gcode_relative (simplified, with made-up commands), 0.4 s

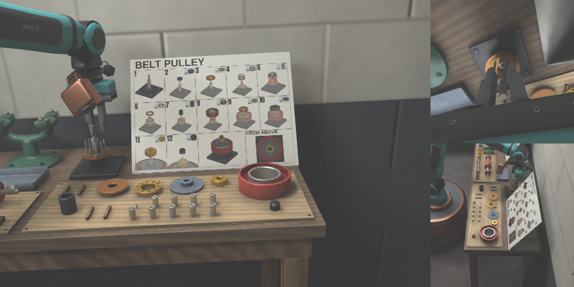R 717 252 101, 0 0 -100, 57 -82 0, 19. Camera 195 -633 418, 69 63 -36, 66 -75 -5

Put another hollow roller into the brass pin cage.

G91 G1 X-9.9 Y-42.2 Z36.4 A-0.2 B0.1 C2.6 S18.8
